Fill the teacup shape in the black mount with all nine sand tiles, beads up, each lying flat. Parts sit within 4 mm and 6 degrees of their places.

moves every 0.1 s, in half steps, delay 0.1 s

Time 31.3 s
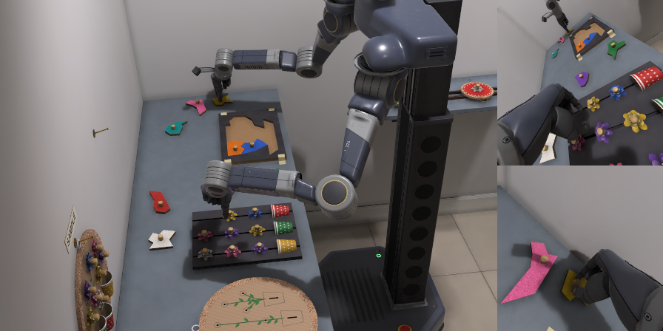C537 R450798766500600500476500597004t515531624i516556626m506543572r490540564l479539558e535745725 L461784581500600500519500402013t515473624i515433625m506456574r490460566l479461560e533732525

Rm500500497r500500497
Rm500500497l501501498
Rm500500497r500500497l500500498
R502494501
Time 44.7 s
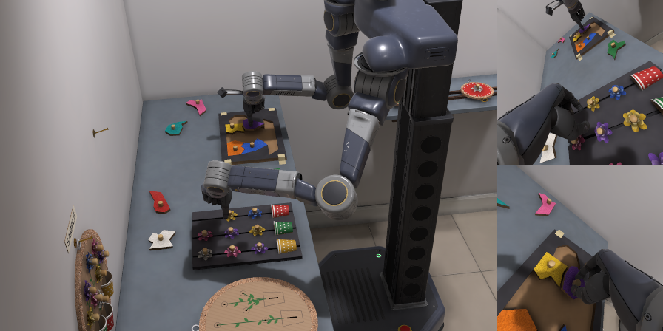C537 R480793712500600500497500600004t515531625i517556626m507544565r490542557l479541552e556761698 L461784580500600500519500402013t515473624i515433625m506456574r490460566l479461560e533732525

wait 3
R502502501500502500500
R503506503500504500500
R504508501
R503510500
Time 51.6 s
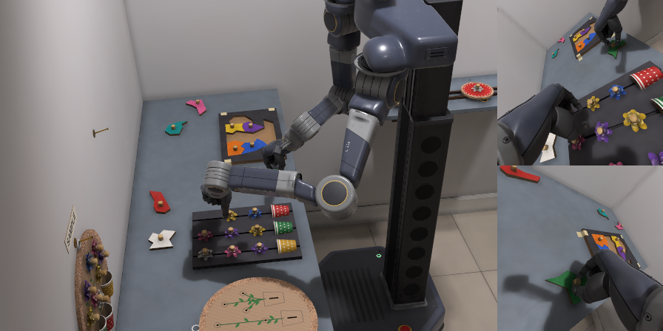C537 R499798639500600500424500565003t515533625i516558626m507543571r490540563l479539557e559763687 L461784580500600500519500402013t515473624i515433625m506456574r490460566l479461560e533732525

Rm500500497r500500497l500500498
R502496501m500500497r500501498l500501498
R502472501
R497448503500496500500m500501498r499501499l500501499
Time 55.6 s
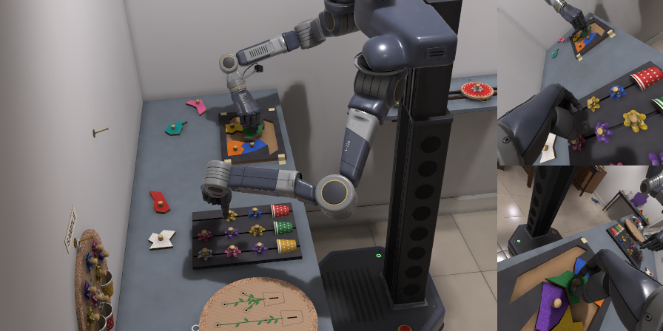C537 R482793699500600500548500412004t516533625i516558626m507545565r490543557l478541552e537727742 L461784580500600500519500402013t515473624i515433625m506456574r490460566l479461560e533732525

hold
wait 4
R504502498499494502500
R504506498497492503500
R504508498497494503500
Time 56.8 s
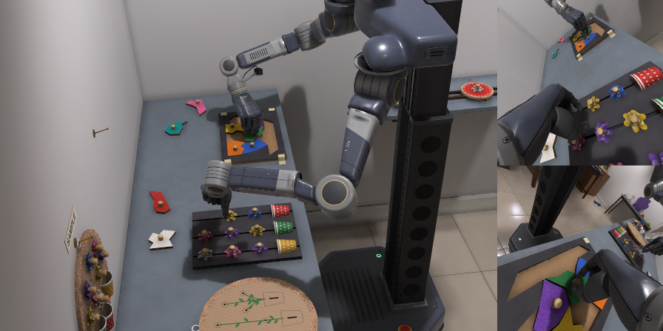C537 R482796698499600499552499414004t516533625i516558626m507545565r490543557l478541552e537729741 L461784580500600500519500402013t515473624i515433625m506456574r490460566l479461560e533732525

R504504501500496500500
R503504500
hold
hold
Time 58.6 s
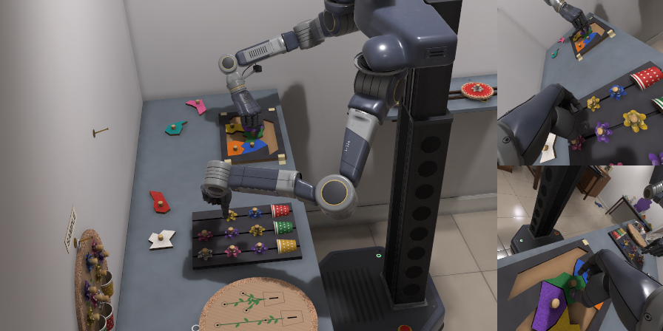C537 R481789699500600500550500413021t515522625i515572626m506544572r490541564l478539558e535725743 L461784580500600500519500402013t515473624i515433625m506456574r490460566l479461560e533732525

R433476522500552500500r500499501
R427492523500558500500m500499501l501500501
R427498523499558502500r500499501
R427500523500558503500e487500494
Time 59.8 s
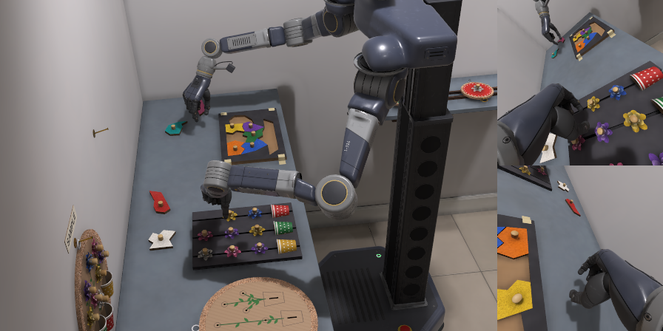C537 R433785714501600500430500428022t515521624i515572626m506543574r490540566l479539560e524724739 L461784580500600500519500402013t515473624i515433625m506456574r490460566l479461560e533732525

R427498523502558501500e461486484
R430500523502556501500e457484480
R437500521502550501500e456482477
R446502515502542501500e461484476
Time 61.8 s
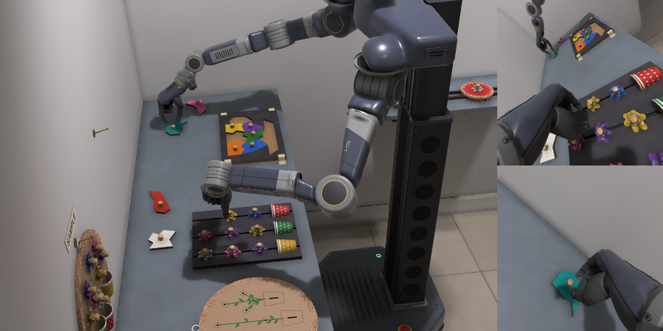C537 R409793719500600500401500484013t515527625i515565626m506543574r490540566l479539560e510722729 L461784580500600500519500402013t515473624i515433625m506456574r490460566l479461560e533732525

R504524495t500505500i501492500
R504512498t500505500i501493500
Rt500505500i501493500
Rt500503499i501495498
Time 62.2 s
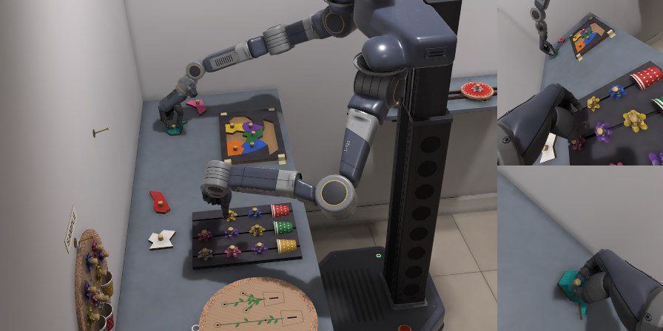C537 R409798719500600500401500484005t515531625i516558627m506543574r490540566l479539560e509724727 L461784580500600500519500402013t515473624i515433625m506456574r490460566l479461560e533732525

R503500500t500507497i501491496m500500498r500501498l500501498
Rt500508497m500500497r500500497l501500497
Rt501510497i501491497m500500497r500500497l501500497
Rt501509498m500500497r500500497l501500497
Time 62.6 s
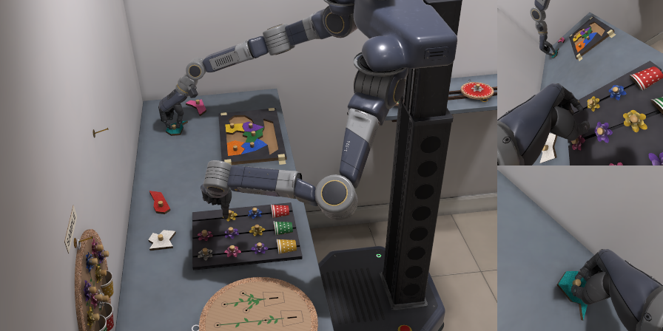C537 R409798719500600500401500484004t515531624i516556626m506543572r490540564l479539557e509724727 L461784580500600500519500402013t515473624i515433625m506456574r490460566l479461560e533732525

hold
Rm500500497r500500497l500500498
hold
R503494500m500500497r500501497l500501498
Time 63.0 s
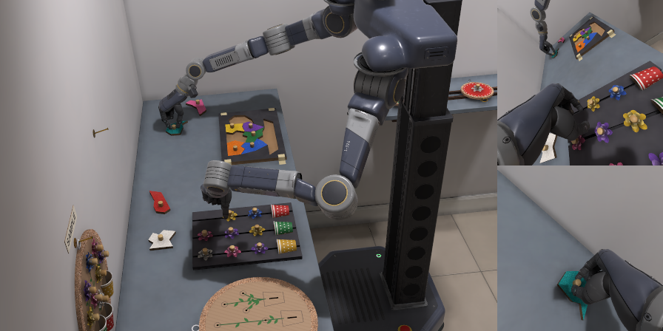C537 R409798719500600500401500484004t515531624i516556626m506543568r490540560l479539554e509724727 L461784580500600500519500402013t515473624i515433625m506456574r490460566l479461560e533732525

R503474500
R506452499500504500500
R529442503498518499500m500501498r500501499l500501499
R553444507498534499500e554490551
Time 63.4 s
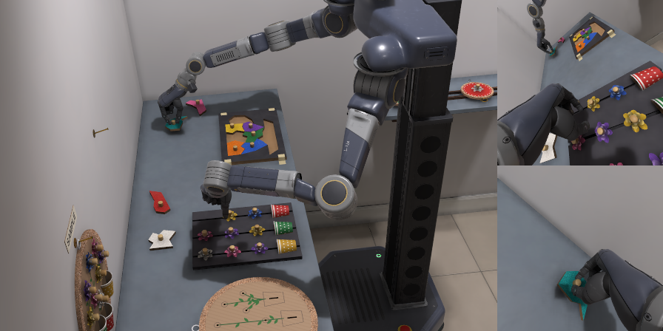C537 R412790719501600500401501490004t515531624i516556626m506544566r490541558l479540553e513721733 L460784580501600500519500402013t515473624i515433625m506456574r490460566l479461560e533732525

R572464513500548500500
R582486510500556500500
R585498510500558500500
R584500511498558499500
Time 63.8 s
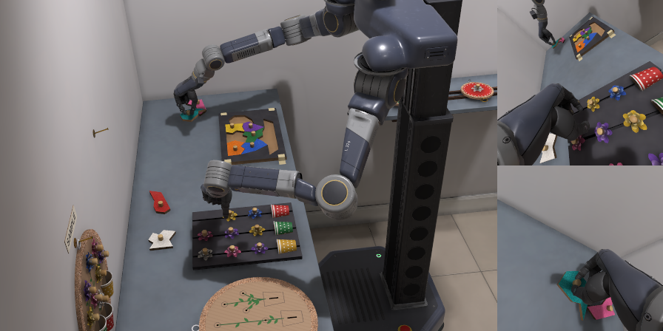C537 R428785722500600500404500529004t515531624i516556626m506545565r490542558l478541552e528724741 L461784580500600500519500402013t515473624i515433625m506456574r490460566l479461560e533732525

R584500511498558499500
R585500513501558498500e543532494
R585502513501558498500e539530490
R585502513498558499500e535532485
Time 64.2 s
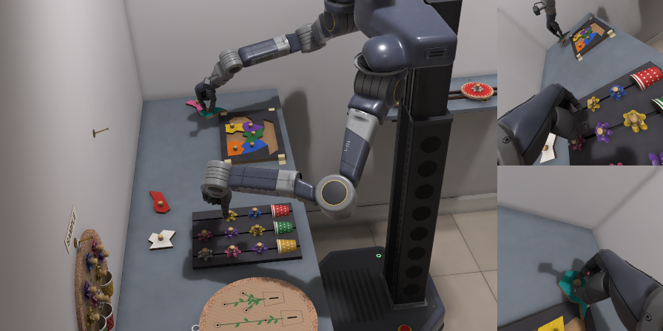C537 R446785725499600500425499567004t515531624i516556626m506545565r490542558l478541552e540732740 L461784580500600500519500402013t515473624i515433625m506456574r490460566l479461560e533732525

R586502511500558497500e532532482
R585506510500556497500e529532480
R575516509500550497500e526532477
R561528508500540497500e521528478
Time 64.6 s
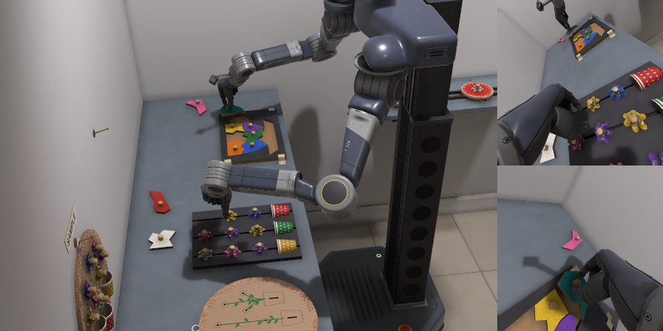C537 R464786727499600500458499591004t515531624i516556626m506545565r490542558l478541552e548739735 L461784580500600500519500402013t515473624i515433625m506456574r490460566l479461560e533732525

R536534503500524497500e511520483
R514534501e503512490
R503522500e499504494
hold
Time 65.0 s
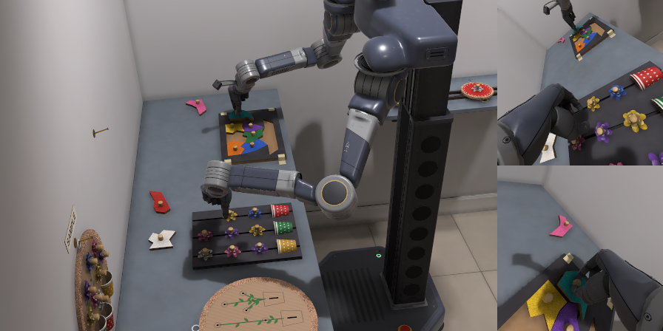C537 R468792728500600500468500595004t515531624i516556626m506545565r490542558l478541552e550742733 L461784580500600500519500402013t515473624i515433625m506456574r490460566l479461560e533732525

hold
R503500500
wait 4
R501502498t502509498
R501506498500498500500
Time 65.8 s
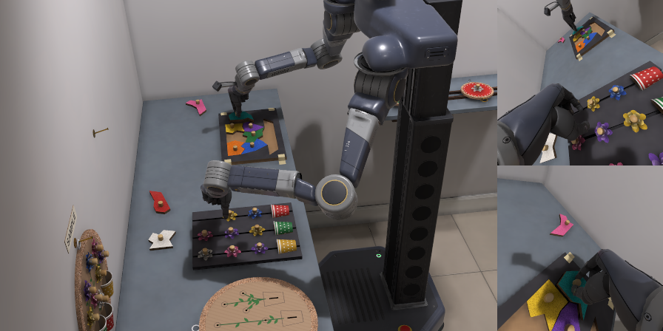C537 R468793728500600500468500595004t515531624i516556626m506545565r490542558l478541552e550742733 L461784580500600500519500402013t515473624i515433625m506456574r490460566l479461560e533732525

R501510498
R503510500
R503510500
R503510500
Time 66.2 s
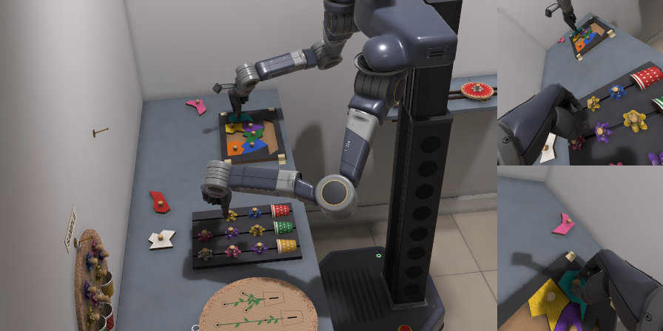C537 R468795728500600500467500594004t516531624i516556626m506545565r490542558l478541552e550743732 L461784580500600500519500402013t515473624i515433625m506456574r490460566l479461560e533732525

R503510500
R502508501
hold
hold
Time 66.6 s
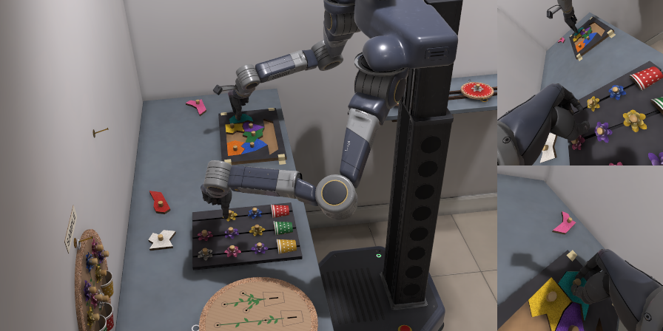C537 R468796728500600500467500594004t516532624i516557626m506545565r490542558l478541552e550743732 L461784580500600500519500402013t515473624i515433625m506456574r490460566l479461560e533732525

hold
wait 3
R503500500
R503494500
R502488501
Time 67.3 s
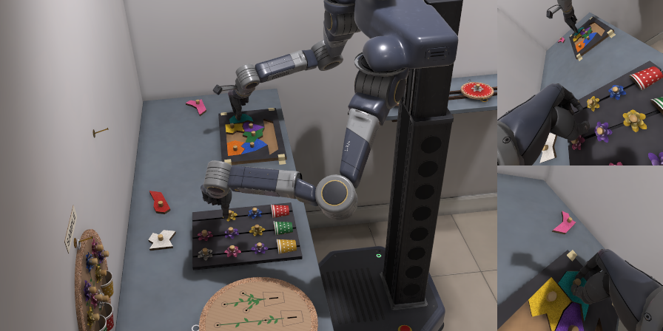C537 R468796727500600500467500594004t516532624i516557626m506545565r490542558l478541552e550743732 L461784580501600500519500402013t515473624i515433625m506456574r490460566l479461560e533732525

R502484501
hold
R503496500
hold
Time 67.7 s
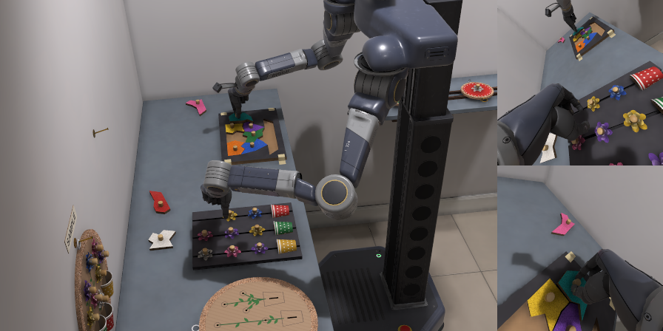C537 R468794728500600500467500594004t516532624i516557626m506545565r490542558l478541552e550743732 L461784580500600500519500402013t515473624i515433625m506456574r490460566l479461560e533732525

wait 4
R501498498500496500500
R501498498500494500500
R503498500500494500500
R503500500500494500500
R501500498499496502500
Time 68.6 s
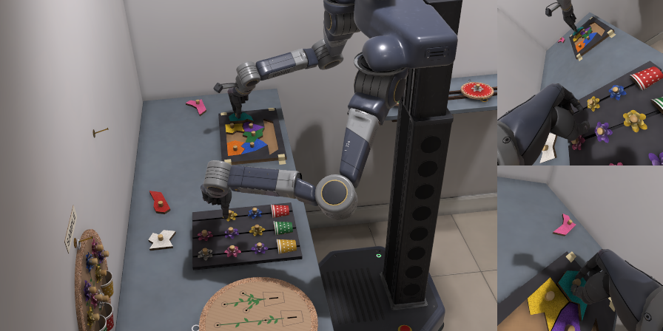C537 R468794728500600500463500593004t516532624i516557626m506545565r490542558l478541552e551742733 L461784580500600500519500402013t515473624i515433625m506456574r490460566l479461560e533732525

hold
Rt500509498
hold
hold
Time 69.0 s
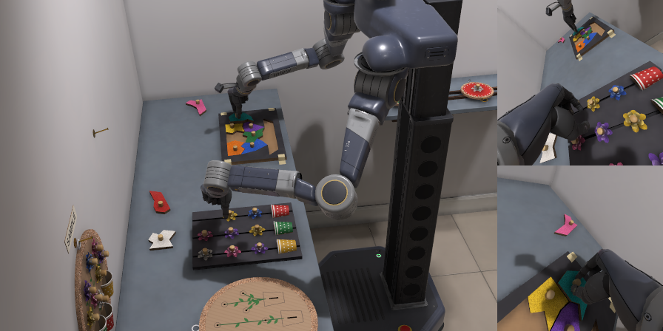C537 R468794727500600499462500593004t516532625i516557626m506545565r490542558l478541552e552742733 L461784580500600500519500402013t515473624i515433625m506456574r490460566l479461560e533732525

hold
hold
hold
R502498501500502500500
hold
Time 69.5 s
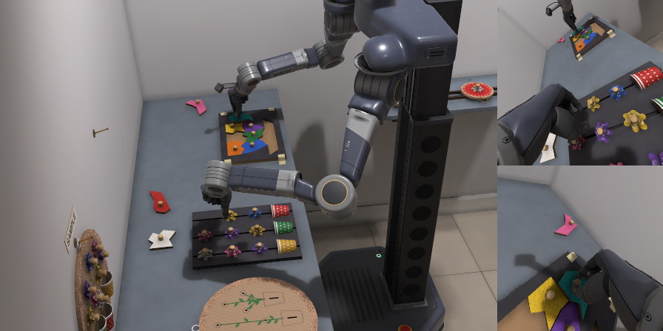C537 R468794727500600499463500593004t515532625i516557626m506545565r490542558l478541552e552742733 L461784580500600500519500402013t515473624i515433625m506456574r490460566l479461560e533732525

R502502501500502500500
R502506501
R503508500
R503508500e496498502
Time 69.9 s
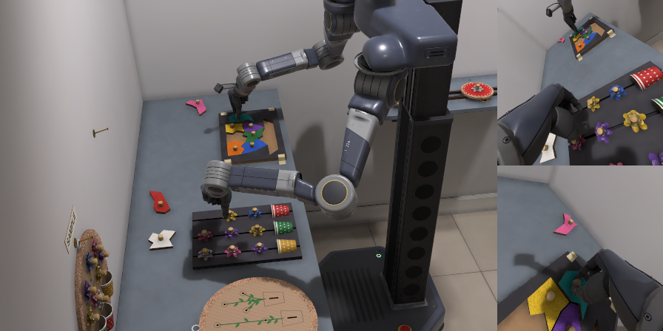C537 R468795728500600499464501593004t515531625i516556626m506545565r490542558l478541552e552743732 L461784580500600500519500402013t515473624i515433625m506456574r490460566l479461560e533732525

R503508500
R502508501
hold
R503500500
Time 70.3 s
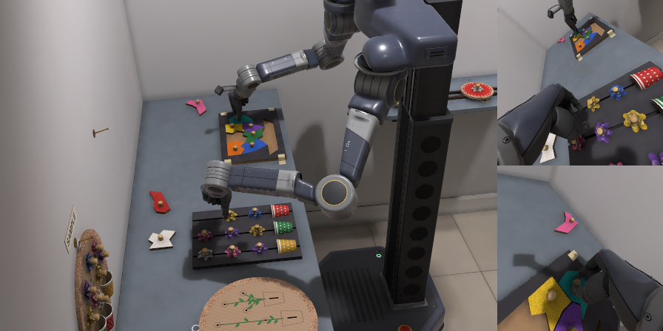C537 R468797728500600499464501593004t515531625i516556626m506545565r490542558l478541552e552743733 L461784580500600500519500402013t515473624i515433625m506456574r490460566l479461560e533732525

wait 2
Rt500507498i501494498
R501496498t500502499i500498499
Rt500499500i500501500
Rt500498500i500502500
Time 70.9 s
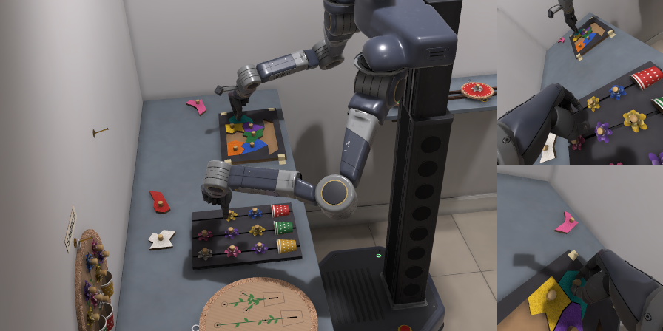C537 R468796727500600499464501593005t515531625i516557626m506545565r490542558l478541552e551743733 L461784580500600500519500402013t515473624i515433625m506456574r490460566l479461560e533732525

R502498501t500497500i500503500
Rt500496500i499504500
Rt500495500i499508500m500498503r500500503l500499503
Rt500499500m500498504r500500504l500499504
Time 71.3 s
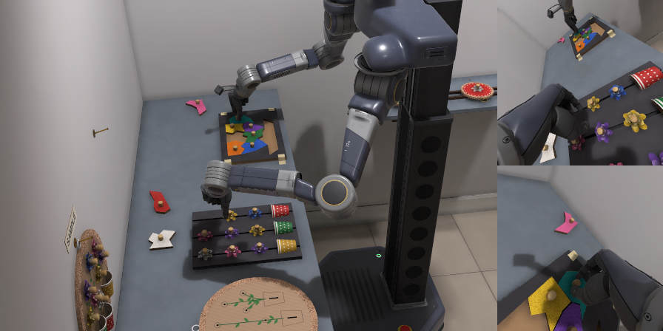C537 R468796728500600499464501593011t515527625i515561626m506544565r490542558l478541552e552743733 L461784580500600500519500402013t515473624i515433625m506456574r490460566l479461560e533732525

Rm500500503r500499503l500499503
R503492500t500499500i500504500m500500502r500500502l500500502
R503470500t500495500i500507500m500500502r500500502l500500502
R492452509500502500500m500500502r499500503
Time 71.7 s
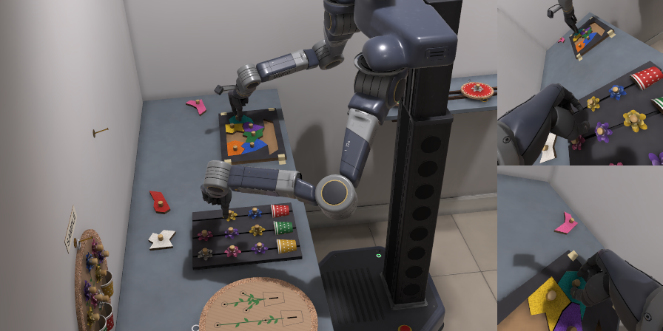C537 R468795728500600499464501593015t515525625i515568626m507543569r490541562l478540556e551742733 L461784580500600500519500402013t515473624i515433625m506456574r490460566l479461560e533732525

R465450533500506500500m500500502l500500502e459476518
R439460559500510500500m500501504r500500502e438466519
R424476575500514500500e427466513
R418492578500514500500m500500502r500499501e424466505
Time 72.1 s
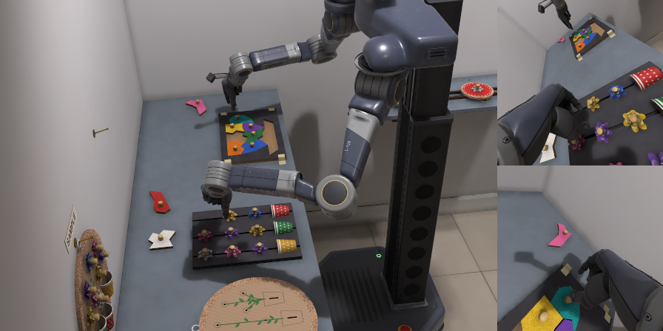C537 R459786737500600499469501595022t515521625i515573626m507543573r490541565l478540558e540736737 L461784580500600500519500402013t515473624i515433625m506456574r490460566l479461560e533732525

R417498580502514501500r500499501l501499501e420462500
R421498578502514501500m500500501
R430500570502512501500
R442504558502510501500
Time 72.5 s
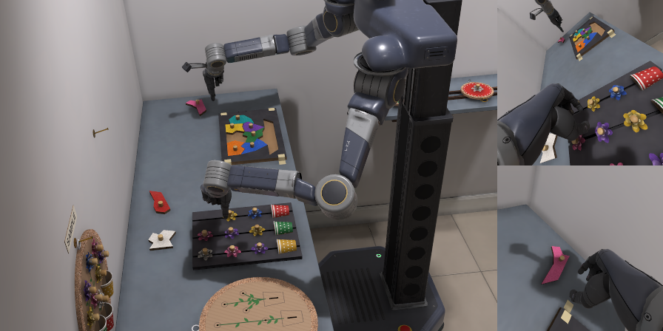C537 R440785754501600499480501598022t515521625i515573626m507543574r490540566l479539559e523728735 L461784580500600500519500402013t515473624i515433625m506456574r490460566l479461560e533732525

R459508541500508503500
R477508525
R493504512502502501500
hold
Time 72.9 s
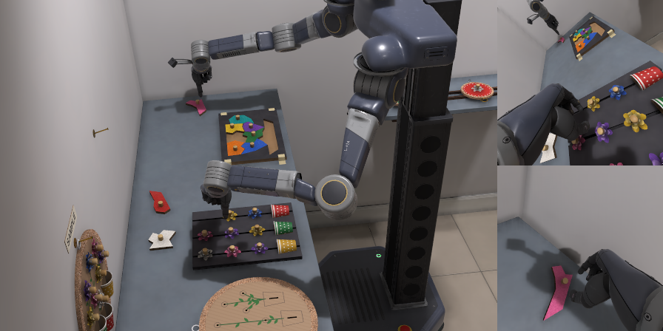C537 R432787762500600499484501599022t515521625i515573626m507544574r490540566l479539560e515725732 L460784580500600500519500402013t515473624i515433625m506456574r490460566l479461560e533732525

hold
hold
hold
hold
hold
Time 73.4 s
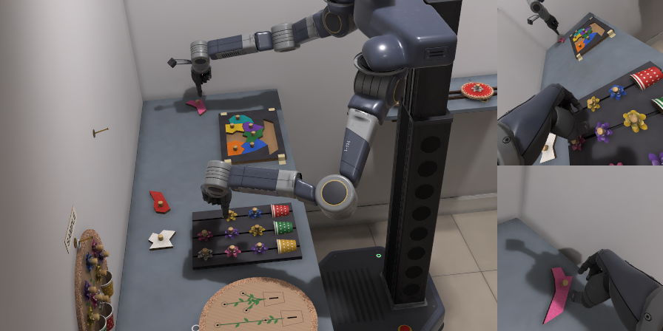C537 R432787762500600499485501599022t515521625i515573626m507544574r490540566l479539560e515725732 L461784580500600500519500402013t515473624i515433625m506456574r490460566l479461560e533732525

hold
R497512497t500506500i500493500
R490528497
R488534496t500506500i500493500
R491534495t500505500i500492500
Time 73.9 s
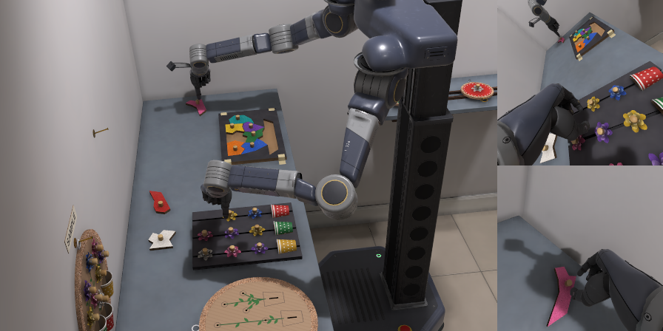C537 R430792762500600499485501599013t515527625i515567626m507544574r490540566l479539560e512725729 L461784580500600500519500402013t515473624i515433625m506456574r490460566l479461560e533732525

R497530497t500505500i501492500
R501524498t500505500i501492500
R503512500t500505500i501492500
Rt500505500i500495500
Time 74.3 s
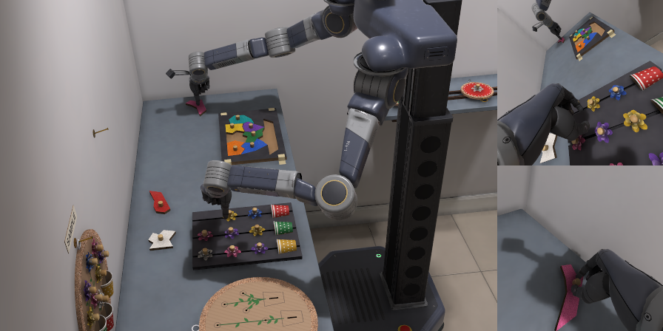C537 R429798762500600500485500599005t515532625i516558627m507544575r490540566l479539560e510726726 L461784580500600500519500402013t515473624i515433625m506456574r490460566l479461560e533732525

Rt500505498i501494497m500500499
Rt501508497i502491496m500500497r500500497l500500498
Rl501500497
Ri501492497m500500497r500500497
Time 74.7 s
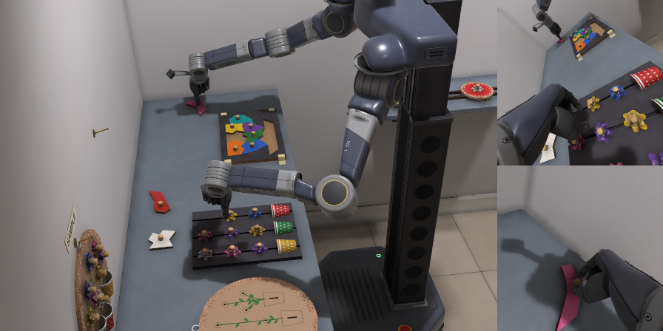C537 R429798762500600500485500599004t515532624i516557626m507544573r490540564l479539558e510726726 L461784580500600500519500402013t515473624i515433625m506456574r490460566l479461560e533732525

Rm500500497r500500497l501501497
hold
Rm500500497r500500497l500500498
Rm500500497r500500497l500500498
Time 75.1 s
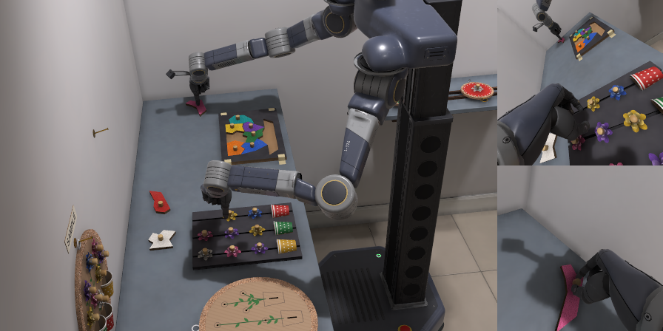C537 R429798761500600500485500599004t515532624i516557626m507544569r490540561l479540555e510726726 L461784580500600500519500402013t515473624i515433625m506456574r490460566l479461560e533732525

R503494500
R503474500m500500497r500501498l500501499
R507452498e511488522
R530438486500508500500e529492534
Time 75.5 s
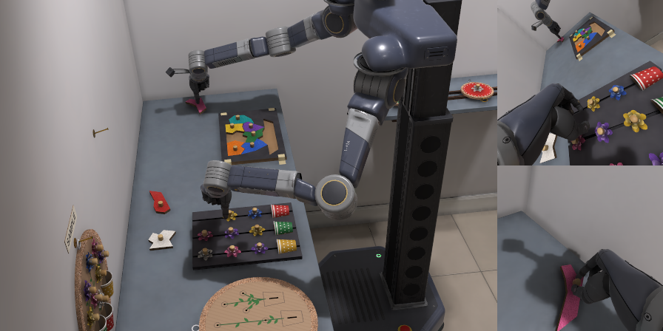C537 R429793761500600500485500599004t515532624i516557626m507544565r490541558l479540553e512725729 L460784580501600500519500402013t515473624i515433625m506456574r490460566l479461560e533732525

R557438471500518500500t500507498r499502499l500501499e543504535
R573458464500522500500e549518525
R576482464500522500500e545524514
R561496470498518499500
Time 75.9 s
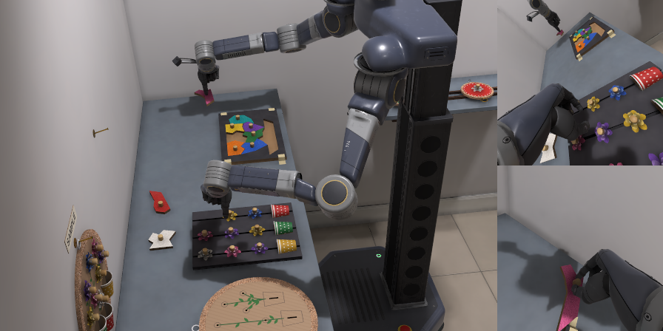C537 R443784755499600500499500600004t515532624i516557626m507544565r490542557l478541552e523728735 L461784580500600500519500402013t515473624i515433625m506456574r490460566l479461560e533732525

R542500480498512499500
R523502488500508497500
hold
R501500498500500500500
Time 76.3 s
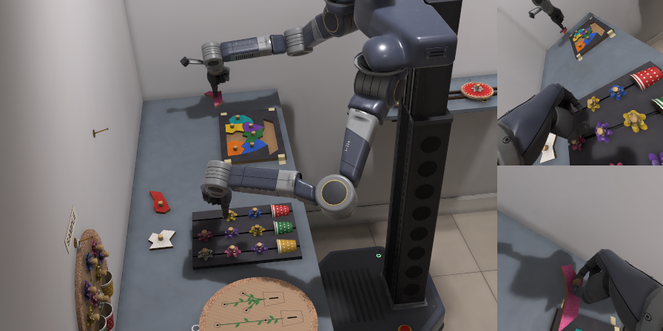C537 R449784752500600500506500600004t515532624i516557626m507544565r490542557l478541552e526731735 L461784580500600500519500402013t515473624i515433625m506456574r490460566l479461560e533732525

hold
B500501500
B500507500
B500519500
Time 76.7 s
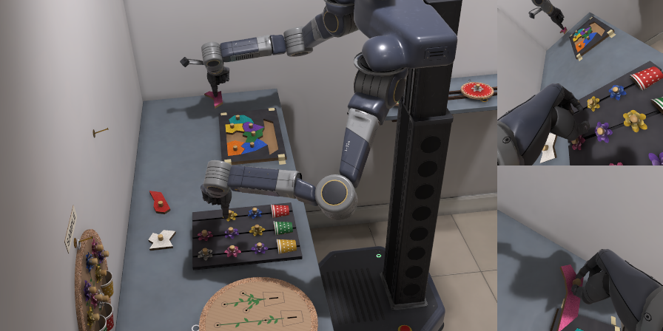C537 R449784751500600500505500600004t515532624i516557626m507544565r490542557l478541552e526731734 L461784580500600500519500402013t515473624i515433625m506456574r490460566l479461560e533732524

B500532500
B500544500
B500553500
B500559500
